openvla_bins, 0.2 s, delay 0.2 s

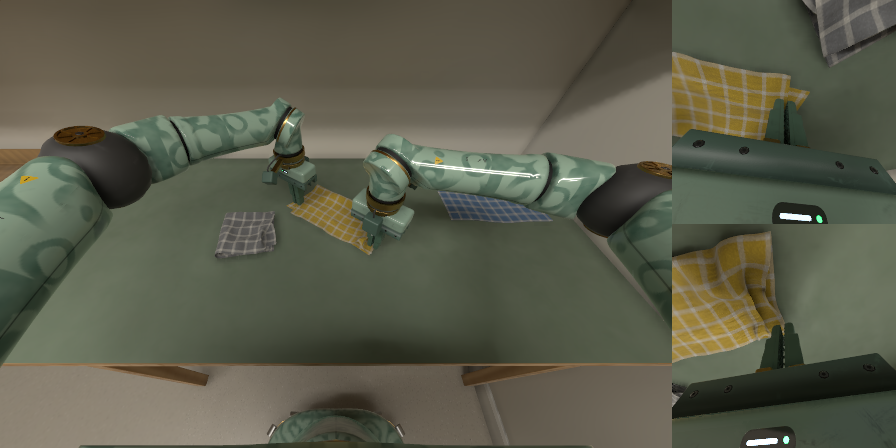R 88 41 514, -1 65 76, 81 45 -38, 4. L -103 -68 612, 1 64 76, -81 -44 39, 3. Base. Head 0 50. Camera 1254, 0 -64 -77

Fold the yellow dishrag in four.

128 128 128 128 128 128 16 129 129 128 128 128 128 16 128 128 128 128 128
